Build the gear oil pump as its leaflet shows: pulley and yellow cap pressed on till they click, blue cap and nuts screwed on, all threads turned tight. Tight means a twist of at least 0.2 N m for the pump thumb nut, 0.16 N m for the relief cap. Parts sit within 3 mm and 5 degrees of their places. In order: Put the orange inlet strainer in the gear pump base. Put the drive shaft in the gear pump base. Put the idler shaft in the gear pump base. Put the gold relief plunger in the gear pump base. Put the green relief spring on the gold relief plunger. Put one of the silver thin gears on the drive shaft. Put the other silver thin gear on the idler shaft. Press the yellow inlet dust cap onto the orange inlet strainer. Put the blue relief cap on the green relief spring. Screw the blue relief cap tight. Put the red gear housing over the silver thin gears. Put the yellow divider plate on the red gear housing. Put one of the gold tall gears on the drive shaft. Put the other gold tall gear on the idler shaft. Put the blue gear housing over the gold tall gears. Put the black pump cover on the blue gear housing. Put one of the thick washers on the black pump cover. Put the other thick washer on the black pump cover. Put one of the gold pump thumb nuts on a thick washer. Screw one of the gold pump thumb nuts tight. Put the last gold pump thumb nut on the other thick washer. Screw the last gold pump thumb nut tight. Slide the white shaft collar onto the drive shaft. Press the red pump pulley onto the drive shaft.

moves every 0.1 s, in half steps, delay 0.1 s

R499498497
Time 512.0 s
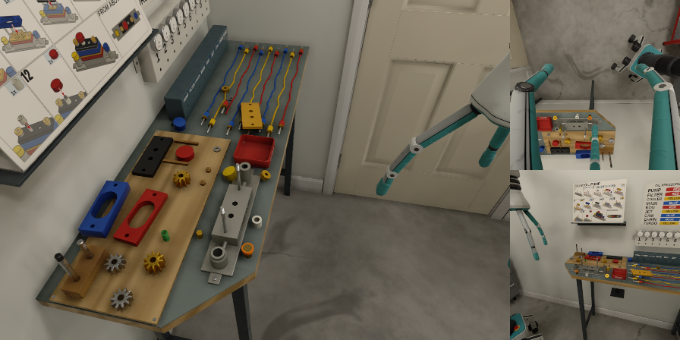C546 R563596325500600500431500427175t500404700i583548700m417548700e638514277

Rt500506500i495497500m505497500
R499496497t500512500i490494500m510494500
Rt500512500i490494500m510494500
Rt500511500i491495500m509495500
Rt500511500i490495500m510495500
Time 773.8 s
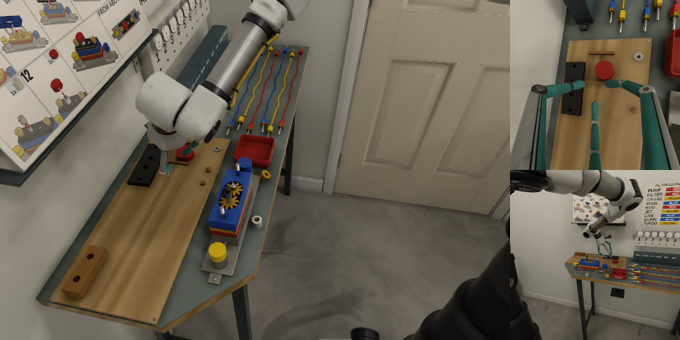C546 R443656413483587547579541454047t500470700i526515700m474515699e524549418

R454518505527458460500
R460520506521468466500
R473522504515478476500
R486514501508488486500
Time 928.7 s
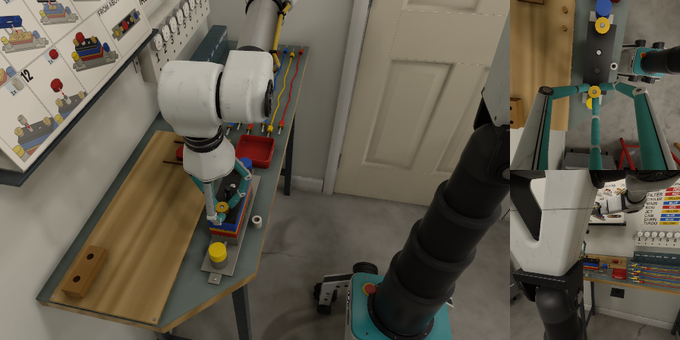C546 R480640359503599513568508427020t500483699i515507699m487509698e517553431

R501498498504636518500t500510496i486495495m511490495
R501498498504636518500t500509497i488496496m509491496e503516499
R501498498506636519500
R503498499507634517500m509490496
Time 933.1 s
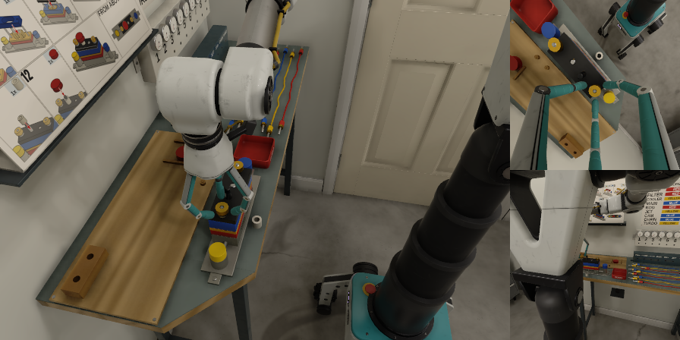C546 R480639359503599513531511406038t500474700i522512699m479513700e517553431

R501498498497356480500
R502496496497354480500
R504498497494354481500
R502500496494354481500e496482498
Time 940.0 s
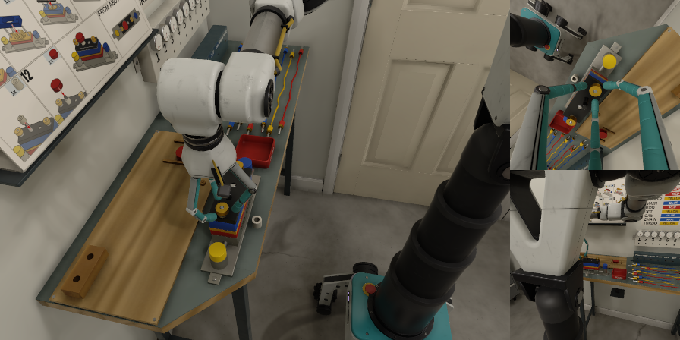C546 R480639359503599514400504496037t500475700i522512699m479513699e519561431

R504498497494356481500e492470502
R501498498494356481500
R501498498497356480500
R501498498497356480500
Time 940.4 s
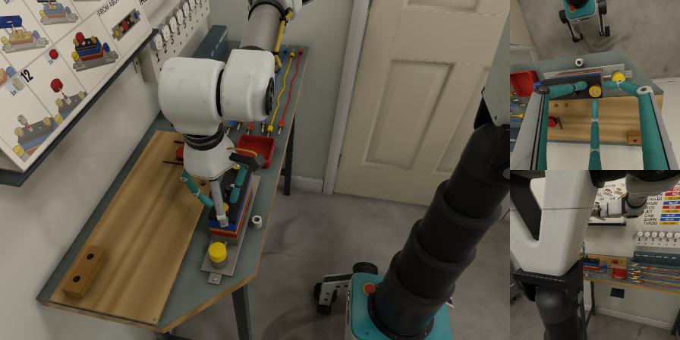C546 R480639359503599513439512422038t500474700i522512699m478513700e518557431

R502498496495354479500e496476500
R502498496495354479500
R501498498494356481500
R501498498494356481500
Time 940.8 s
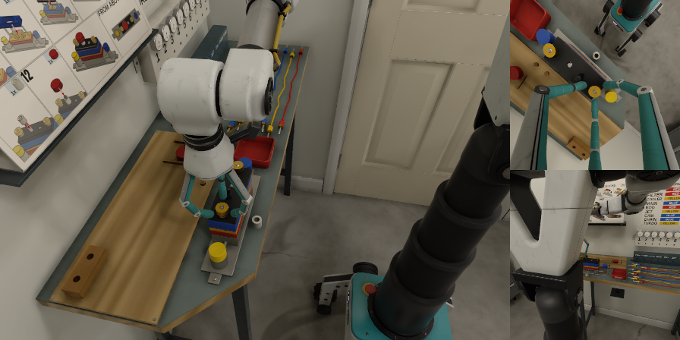C546 R480639359503599513520513403038t500474700i522512699m478513700e517553431

R501498498494356481500e496478500
R501498498494356481500
R502498496496356482500
R504500497497356480500
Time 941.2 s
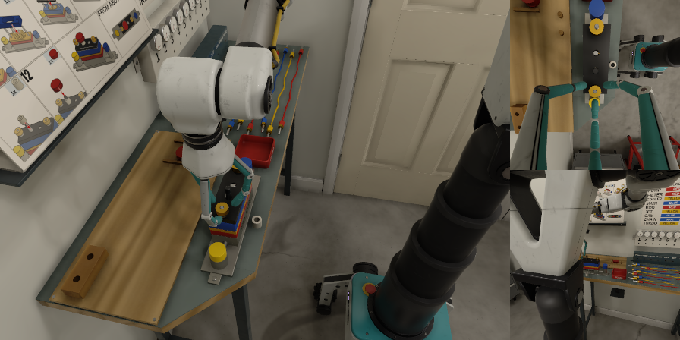C546 R480639359503599513582505442038t500474700i522512699m478513700e517550431

R502500496497354480500
R501502498495356479500e497486494
R501504498494356481500
R501504498494356481500
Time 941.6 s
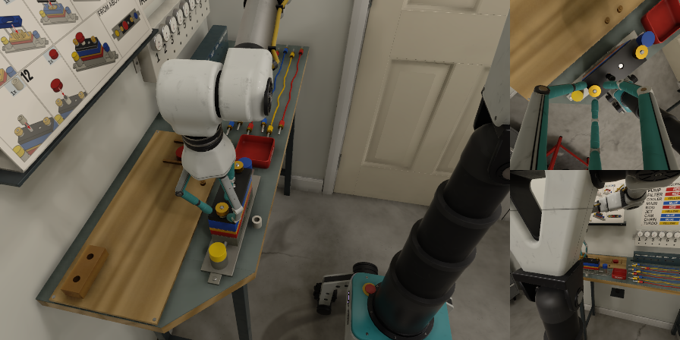C546 R480639359504599514594492534038t500474700i522512699m478513700e516548430

R503504499494362481500
R501502498498402487500
hold
hold
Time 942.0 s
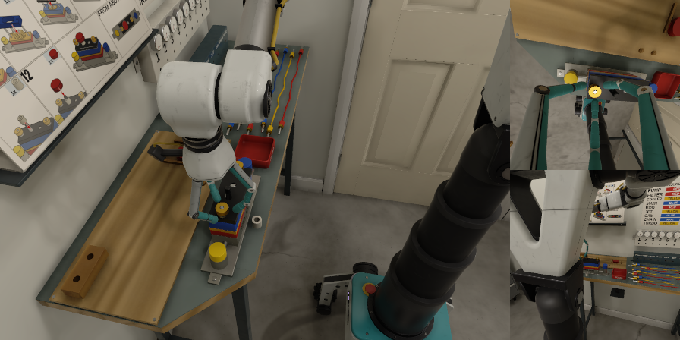C546 R480640359504599514547486587038t500474700i522512699m478513700e516547430

hold
R504498497500500500500
Rt500503500i498499500m502499500
R501498498500504500500t500509500i493496500m507496500
R501498498500510500500t500512500i490494500m510494500
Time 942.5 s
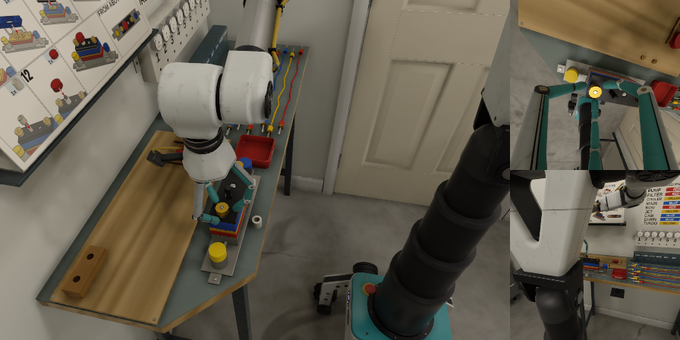C546 R480640359503599514544486589035t500476700i521512699m479512699e516547430

R501498498501524503500t500504499i495497499m506497499e499498497
R503500499502540505500t500508497i490494496m510494496
R503500499503566511500t500513494i483491493m516491493
R501498498504590514500t500515495i482492493m515490493
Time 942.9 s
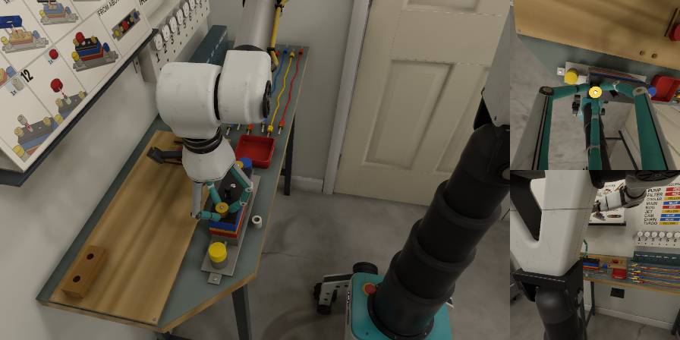C546 R480640359504599514558487580021t500482699i515507699m486508699e516547430

R501498498505612516500e502508501
R503498499504626518500t500513496m514490494
R504498497504632518500
R504498497504634518500
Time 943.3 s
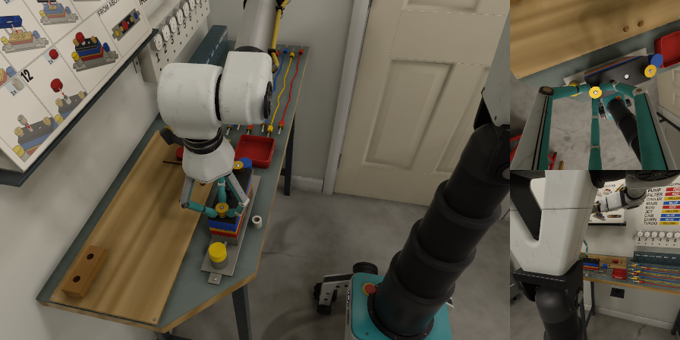C546 R480641359503599513596493528020t500483698i515507699m487508698e516549431

R502498496504636518500e502512501
R504498497506636519500
R504498497506636519500i482494494m513489495
R504498497506636519500
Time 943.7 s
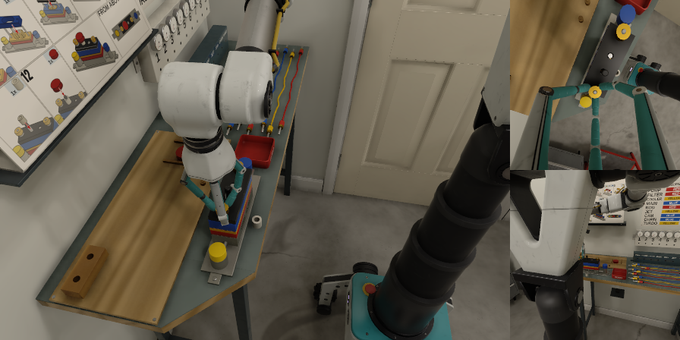C546 R480641359503599513587504451019t500483699i515506698m487508698e517551431

R501498498506636519500
R501498498506634519500e504518497
R501498498506634519500i483496494m513488495
R501498498506636519500
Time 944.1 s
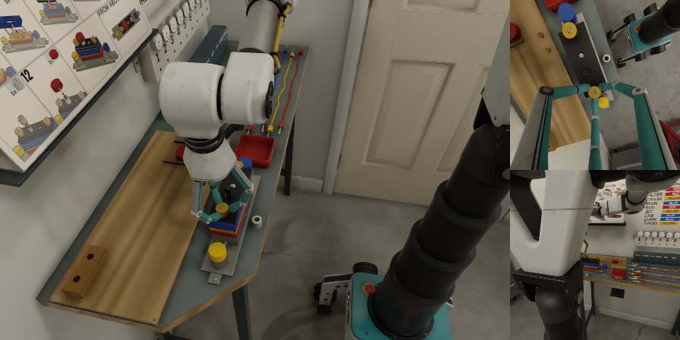C546 R480641359503599513525512404019t500483699i514506698m486508698e518555431

R501498498506636519500e503520495
R501498498506636519500
R501498498506636519500m515487494
R501500498504636518500
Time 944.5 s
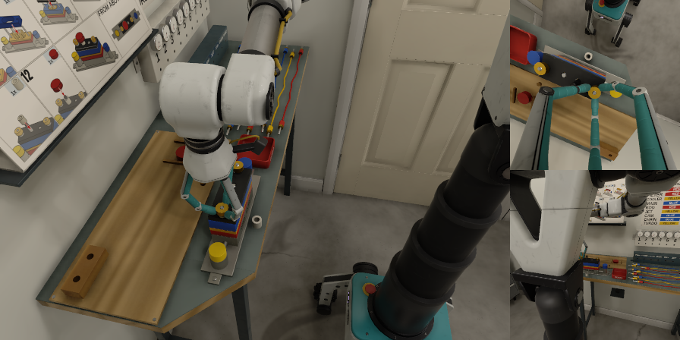C546 R480641359503599514447513416019t500483699i513507698m485508699e518559431

R500500500504636518500t500510496i488497496m513489494e506524497
R500498500505634516500t500512496i486496496m516487493
R502498501507634517500i486495496
R503498499507636517500i485495495m517487492
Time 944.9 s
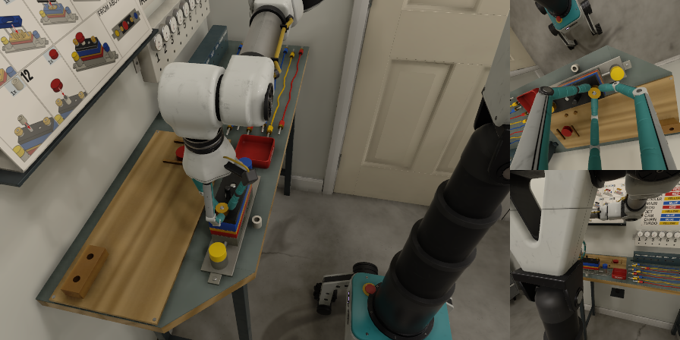C546 R480641359503599513402506480019t500484698i513507697m485508699e520563431

R503498499506636519500e507528495
R503500499506636519500
R503498499506636519500
R504498500507636517500
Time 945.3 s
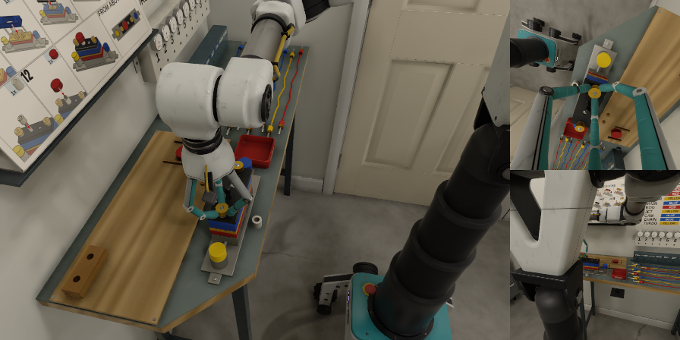C546 R479641359503599513418495557019t500484698i513508697m485508699e521569430

R504498500507634517500e514534492
R504500500507628517500
R504500500504590514500
R505498498503548506500
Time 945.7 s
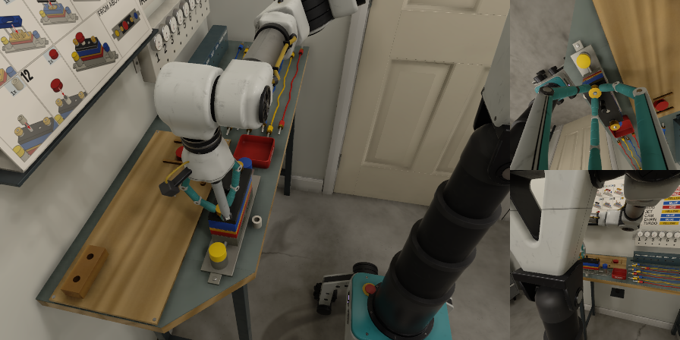C546 R479641359504599513482488598019t500484698i513508698m485508699e524575429

hold
hold
R505500498500500500500
hold
